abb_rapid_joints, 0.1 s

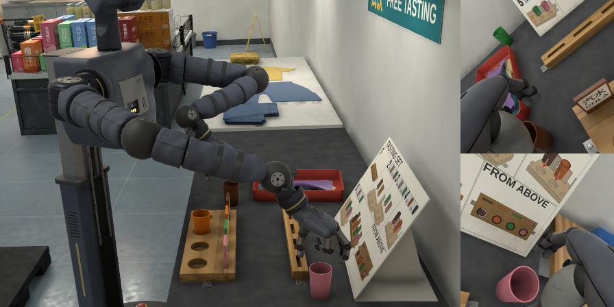R joints 84 27 -108 51 83 -36 26, 751 -236 110, 0 0 -100, 99 12 0, 80, tips 15 -1 125, 24 94 126, 7 94 125, -10 40 66, -22 39 60. L joints 79 27 -111 139 38 -107 134, 354 95 121, 0 0 -100, -94 -34 0, 75, tips 15 -1 125, 24 -91 126, 6 -92 126, -10 -40 66, -22 -40 59. Torso joints 737. Base. Camera 1020 -1343 785, -38 86 -35, 92 39 -4
T_ROB_R: MoveAbsJ [84.3,27.4,-107.7,50.9,83.0,-36.2,25.7], vmax, fine, tool0;
T_ROB_R: g_MoveTo 79.7;
T_ROB_R: Set_thumb [15.1,-0.8,124.6];
T_ROB_R: Set_index [23.9,94.0,125.7];
T_ROB_R: Set_middle [6.6,93.8,125.1];
T_ROB_R: Set_ring [-10.2,40.1,66.0];
T_ROB_R: Set_little [-21.7,38.7,59.6];
T_ROB_L: MoveAbsJ [79.5,26.7,-111.0,138.6,38.0,-107.1,133.9], vmax, fine, tool0;
T_ROB_L: g_MoveTo 75.3;
T_ROB_L: Set_thumb [15.2,-1.3,124.7];
T_ROB_L: Set_index [23.7,-91.5,125.7];
T_ROB_L: Set_middle [6.1,-91.7,125.6];
T_ROB_L: Set_ring [-10.0,-40.0,65.8];
T_ROB_L: Set_little [-21.8,-39.5,59.1];
Set_torso [737.4];
Set_base [0.0,0.0,0.0];

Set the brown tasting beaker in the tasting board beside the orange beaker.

T_ROB_R: MoveAbsJ [84.4,27.4,-107.7,51.0,82.9,-36.2,25.8], vmax, fine, tool0;
T_ROB_R: g_MoveTo 79.8;
T_ROB_R: Set_thumb [15.2,-0.7,124.6];
T_ROB_R: Set_index [23.8,94.2,125.6];
T_ROB_R: Set_middle [6.5,94.0,125.1];
T_ROB_R: Set_ring [-10.3,40.4,65.5];
T_ROB_R: Set_little [-21.4,38.7,59.7];
T_ROB_L: MoveAbsJ [79.8,31.2,-112.9,140.8,35.5,-105.5,132.6], vmax, fine, tool0;
T_ROB_L: g_MoveTo 75.8;
T_ROB_L: Set_thumb [15.3,-1.1,124.7];
T_ROB_L: Set_index [23.7,-91.7,125.7];
T_ROB_L: Set_middle [6.1,-91.8,125.6];
T_ROB_L: Set_ring [-10.1,-40.8,65.1];
T_ROB_L: Set_little [-21.3,-39.5,58.4];
